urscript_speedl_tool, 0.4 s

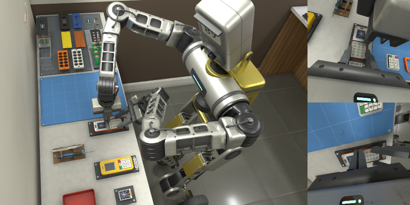R -78 977 659, 0 100 0, 97 0 26, 3. L -25 977 651, -74 64 -20, -26 0 97, 40. Base. Camera 1006, 10 78 61, 99 -12 0

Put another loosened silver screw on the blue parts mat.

speedl(in_tool([0.000, 0.000, -0.003, 0.00, 0.00, 0.00]), a=5) # right
rq_move(255) # right
speedl(in_tool([0.000, 0.000, 0.000, 0.00, 0.00, 0.00]), a=5) # left
rq_move(162) # left
set_base([0.000, 0.000, 0.000])
